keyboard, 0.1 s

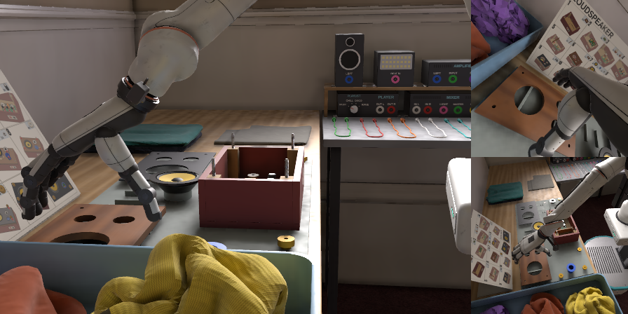R -231 289 846, 1 100 -1, -99 1 15, 136, tips 22 -34 164, 30 166 165, 6 167 166, -18 168 160, -40 165 132. Base. Camera 347, 0 23 97, 100 2 0

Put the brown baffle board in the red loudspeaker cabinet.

-
